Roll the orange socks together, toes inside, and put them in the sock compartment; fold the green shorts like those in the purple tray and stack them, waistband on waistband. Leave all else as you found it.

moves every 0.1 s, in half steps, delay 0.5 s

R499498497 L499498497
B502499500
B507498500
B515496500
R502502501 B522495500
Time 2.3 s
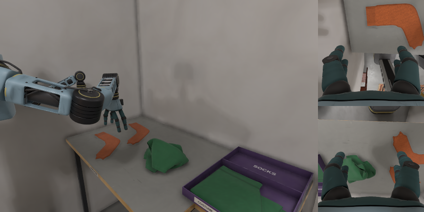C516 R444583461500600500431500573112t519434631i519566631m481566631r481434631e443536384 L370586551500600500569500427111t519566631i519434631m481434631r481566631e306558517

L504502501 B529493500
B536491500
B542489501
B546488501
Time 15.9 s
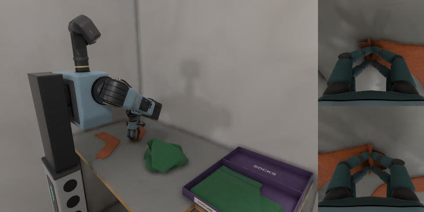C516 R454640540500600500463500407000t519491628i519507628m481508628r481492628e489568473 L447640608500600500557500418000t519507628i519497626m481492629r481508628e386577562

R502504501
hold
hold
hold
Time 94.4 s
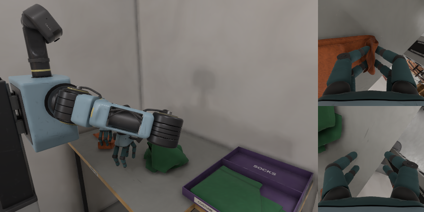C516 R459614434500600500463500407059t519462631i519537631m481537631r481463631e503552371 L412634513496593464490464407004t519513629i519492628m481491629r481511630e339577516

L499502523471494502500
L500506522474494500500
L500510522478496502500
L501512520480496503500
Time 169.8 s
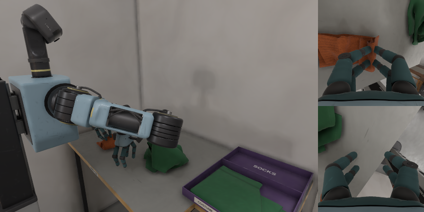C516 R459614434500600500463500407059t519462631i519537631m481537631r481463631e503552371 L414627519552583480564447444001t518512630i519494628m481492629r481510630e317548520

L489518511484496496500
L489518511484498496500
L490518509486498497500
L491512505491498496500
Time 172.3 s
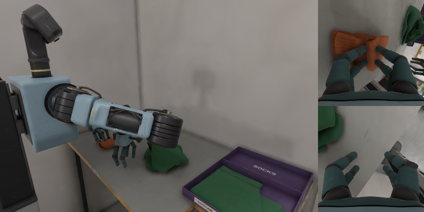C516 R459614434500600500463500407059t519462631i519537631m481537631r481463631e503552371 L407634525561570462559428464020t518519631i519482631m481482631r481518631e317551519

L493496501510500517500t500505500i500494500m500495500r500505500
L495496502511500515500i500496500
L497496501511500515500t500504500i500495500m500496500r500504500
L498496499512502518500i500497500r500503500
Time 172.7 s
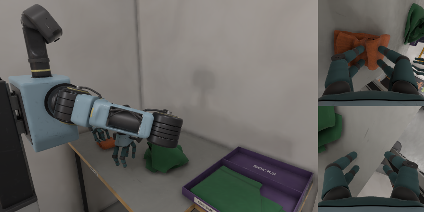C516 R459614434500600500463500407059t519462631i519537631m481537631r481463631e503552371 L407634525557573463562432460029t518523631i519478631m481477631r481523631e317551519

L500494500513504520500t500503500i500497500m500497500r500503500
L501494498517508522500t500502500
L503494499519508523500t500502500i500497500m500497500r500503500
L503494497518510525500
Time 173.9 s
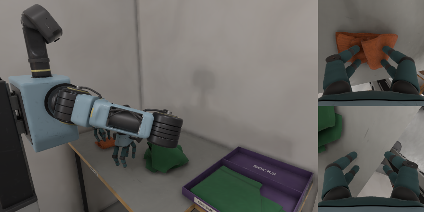C516 R459614434500600500463500407059t519462631i519537631m481537631r481463631e503552371 L405632526526595481575468442049t518533631i519467631m481468631r481533631e321551522

L507498494519518518500
L506498496514514514500
hold
hold
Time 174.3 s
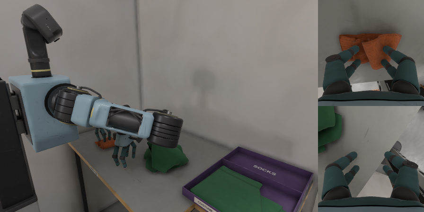C516 R459614434500600500463500407059t519462631i519537631m481537631r481463631e503552371 L406632526512599489572483433050t518534631i519467631m481467631r481533631e326554524

L499500497500500500500
hold
hold
hold
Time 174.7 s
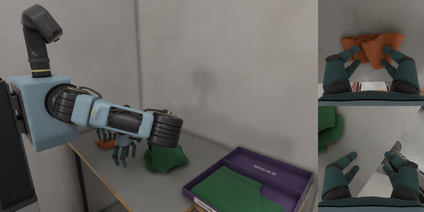C516 R459614434500600500463500407059t519462631i519537631m481537631r481463631e503552371 L407632526502600498567497425050t518534631i519467631m481467631r481534631e331557525

L500488496t500501500i500499500m500499500r500501500
L500476494t500502500i500498500m500498500r500502500
L503470493
L504474491t500503500i500496500m500496500r500504500
L506482490
L506488490501500503500t500505500i500494500m500495500r500505500
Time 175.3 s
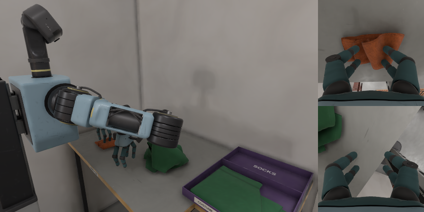C516 R459614434500600500463500407059t519462631i519537631m481537631r481463631e503552371 L407632526502600498566497425050t518534631i519467631m481467631r481534631e332557525

L507494488503500503500m500496500
L510496487505500504500t500505500i500494500m500494500r500505500
L510498485505500504500t500504500r500504500
L510498485505500504500t500505500i500495500m500494500r500506500
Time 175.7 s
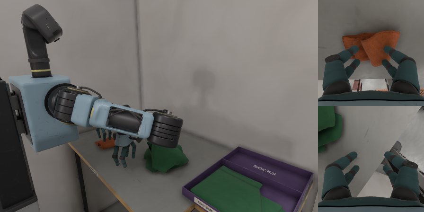C516 R459614434500600500463500407059t519462631i519537631m481537631r481463631e503552371 L407628525502600498566497425054t518536631i519465631m481465631r481535631e332556525

L513498484505500504500i500496500
L510498485t500505500i500495500m500495500r500505500
L513498484503500503500r500504500
L510498485503500503500t500504500i500496500m500496500r500504500
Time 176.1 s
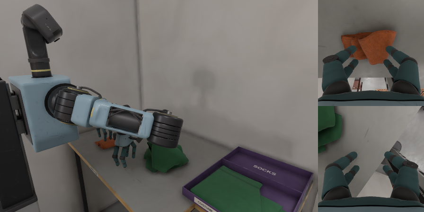C516 R459614434500600500463500407059t519462631i519537631m481537631r481463631e503552371 L409627524501600499566499425065t518541631i519459631m481460631r481540631e333557526

L510498485503500503500i500497500r500503500
L510498485504500501500
hold
hold
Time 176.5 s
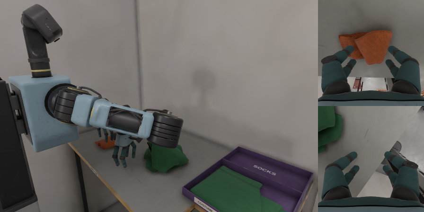C516 R459614434500600500463500407059t519462631i519537631m481537631r481463631e503552371 L411627521498600502566502425075t518546631i519454631m481454631r481546631e336559526

hold
hold
L503500497503502503500m500501500
L506500496507504505500t500496500i500506500m500507500r500494500
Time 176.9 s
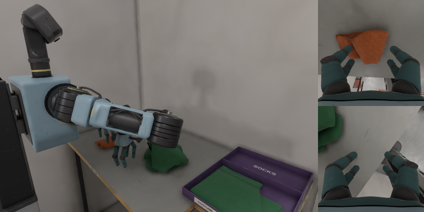C516 R459614434500600500463500407059t519462631i519537631m481537631r481463631e503552371 L413627519496600503566505425082t518550631i519451631m481451631r481549631e339560526

L507500494509506506500i500504500m500504500r500496500
L507502492510506506500t500496500i500507500m500507500r500493500
L507502492510506508500t500497500i500503500m500502500r500497500
L506502491510506508500t500496500i500507500m500507500r500493500
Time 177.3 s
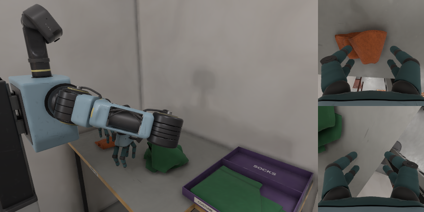C516 R459614434500600500463500407059t519462631i519537631m481537631r481463631e503552371 L413627519496600504566505425083t518550631i519451631m481451631r481549631e340560526

L507502494510508506500t500496500i500502500m500502500r500498500
L505504493510508506500t500496500i500507500m500507500r500493500
L505506493510508506500t500496500i500502500m500501500r500498500
L505506493510506508500t500496500i500507500m500507500r500493500
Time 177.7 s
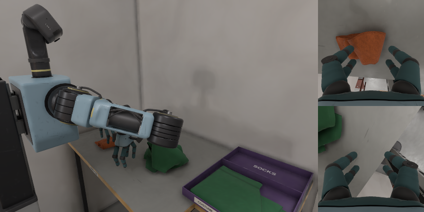C516 R459614434500600500463500407059t519462631i519537631m481537631r481463631e503552371 L414627518493599509564511424074t518546631i519456631m481456631r481544631e343562526

L505506493510506508500t500497500i500501500m500501500r500499500
L505508493510506508500t500496499i500507499m500507499r500493499
L505508493510508506500t500497500i500501500m500501500r500499500
L504508495510508506500t500496499i500507499m500507499r500493499
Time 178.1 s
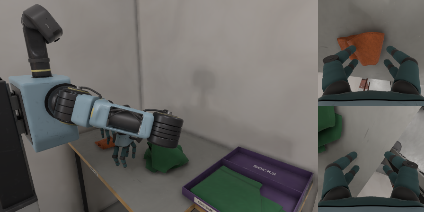C516 R459614434500600500463500407059t519462631i519537631m481537631r481463631e503552371 L415628517489598515560518422064t518541631i519461631m481461631r481539631e347563526

L502508494510508506500t500497500i500501500m500501500r500499500
L502510494510506506500t500495499i500508499m500508499r500492499
L503512493513504510500t500498500i500500501m500500501r500500501
L503516493519502512500t500496500i500506499m500506499r500493499
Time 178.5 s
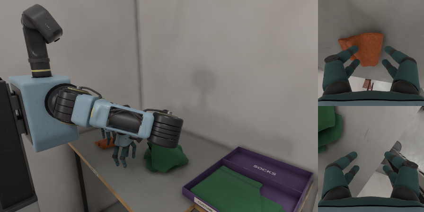C516 R459614434500600500463500407059t519462631i519537631m481537631r481463631e503552371 L416629517485597520556525421055t518536631i519465631m481465631r481535631e351565526

L503520493523500513500t500499501i500499501m500499501r500501501
L502522494523500513500t500501501i500500501m500500501r500499500e546514488
L502522494523500513500t500499500i500499500m500499500r500502500
L502518494523500513500t500499500i500501500m500501500r500499500
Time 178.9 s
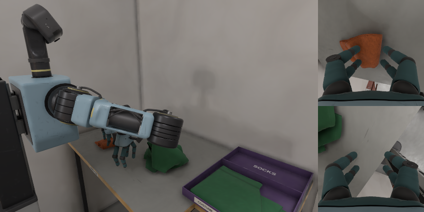C516 R459614434500600500463500407059t519462631i519537631m481537631r481463631e503552371 L417630516483595527552532420045t518532630i519470630m481470630r481530631e354567525

L500514496517500511500t500495499i500507499m500507499r500493499
L499508497510500506500t500496500i500504500m500504500r500496500
L496504499i500505499m500505499r500496499
L495504502t500492498i500511497m500511497r500489497
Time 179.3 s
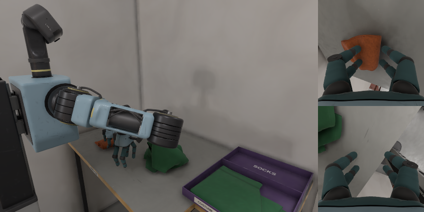C516 R459614434500600500463500407059t519462631i519537631m481537631r481463631e503552371 L418634515476589538548545425044t518531631i519470631m481471631r481529631e360569523

Lt500499500i500502500m500502500r500498500
L496502505t500494499i500510498m500510498r500491498
L497500503502500501500t500489497i500516495m500516495r500484495
L497500503t500486496i500520493m500520493r500480493
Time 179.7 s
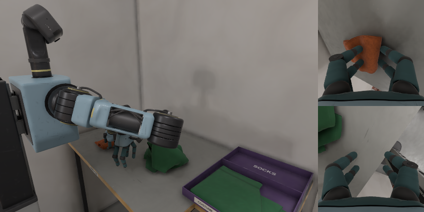C516 R459614434500600501463500407059t519462631i519537631m481537631r481463631e503552371 L418636515470584545545554429036t518527631i519475631m481475631r481525631e366571521

L495500502t500488496i500517493m500517493r500483493
Lt500491498i500513495m500516494r500484494
L497500503i500513495m500517493
L497498503t500492498
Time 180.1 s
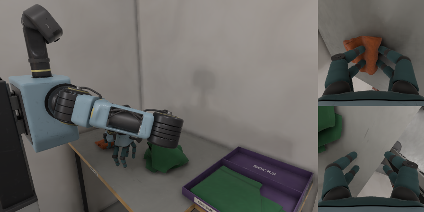C516 R459614434500600501463500407059t519462631i519537631m481537631r481463631e503552371 L417636516470584546545554429022t518521630i519482629m481482629r481518629e366572521

L497498503502500501500t500491497i500515493m500518492r500483493
L497498503
Lm500519492
L497498503502500501500t500491497i500516493
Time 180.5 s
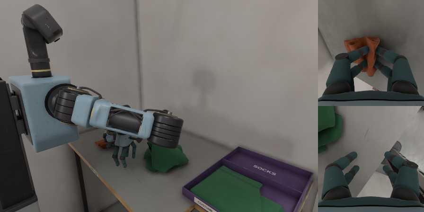C516 R459614434500600501463500407059t519462631i519537631m481537631r481463631e503552371 L417636516470583546545555430006t518513628i519490628m481487629r481512628e366571521

L495496502r500482492
L495496502502500501500t500490496
Lm500519491
L497498501i500517492m500520491
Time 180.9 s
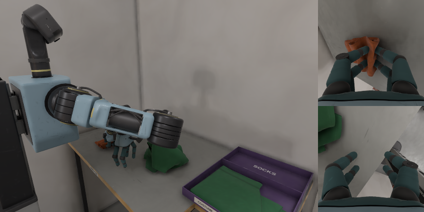C516 R459614434500600501463500407059t519462631i519537631m481537631r481463631e503552371 L417636517470583547545556430006t518512629i519490628m481487629r481512629e366571521

hold
hold
Lr500481491
Lm500520490
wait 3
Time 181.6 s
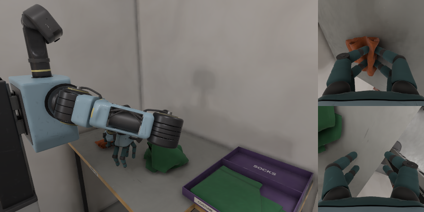C516 R459614434500600501463500407059t519462631i519537631m481537631r481463631e503552371 L416636517469582548545557431005t518512629i519490629m481488630r481512629e365571522

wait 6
L506498491495500496500
L511496483490498494500
L517494474483498489500
L518492471481498488500
L522492468479498487500
L522492466477496487500
L526492463476496484500
L527492459476496484500
L529492454477496482500e501500498
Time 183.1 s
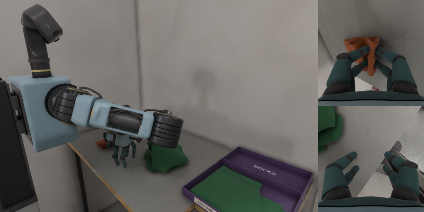C516 R459614434500600500463500407059t519462631i519537631m481537631r481463631e503552371 L418635515471585544547552429005t518512629i519490629m481488630r481512629e365571522

L531492450475496481500
L534492447475496481500
L535492445473496481500
L535492445473496481500
